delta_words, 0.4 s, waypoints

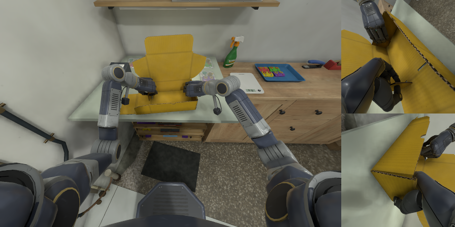R 123 466 497, 11 69 72, -99 12 3, 5, tips 15 43 121, 21 62 124, 4 64 123, -12 68 121, -28 79 109. L -115 473 486, -5 91 41, -99 0 -13, 0, tips 13 -35 106, 20 -49 107, 7 -46 59, -10 -43 56, -22 -41 51. Base. Camera 506, 0 80 60, 100 0 0

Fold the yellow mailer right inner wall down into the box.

R left 8 down 2 tipaway 0 close 5t503523489i500488495m500496499r500496499l500499500 L left 2 down 2 away 2 tipaway 0t507479488i504516487m500500503r500500500l500500500 B500500501
